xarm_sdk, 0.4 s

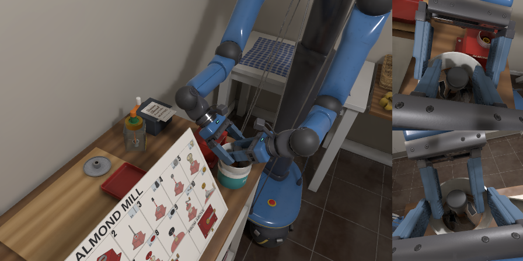R 546 159 977, -28 77 -57, 94 34 0, 94. L 547 157 975, 27 -76 -59, -94 -33 0, 52. Base. Camera 1104 548 1628, -53 -54 -66, -75 66 6
right.set_servo_cartesian([546.3, 158.7, 977.1, 180.0, -55.0, 109.9])
right.set_gripper_position(850)
left.set_servo_cartesian([546.6, 156.9, 974.9, 180.0, -53.9, -70.5])
left.set_gripper_position(470)
base.move(0.0, 0.0, 0.0)

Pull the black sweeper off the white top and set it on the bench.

right.set_servo_cartesian([545.9, 157.8, 966.6, 180.0, -54.7, 109.7])
left.set_servo_cartesian([546.4, 157.4, 974.5, 180.0, -53.9, -70.5])
left.set_gripper_position(108)
base.move(-0.1, 0.2, 0.0)
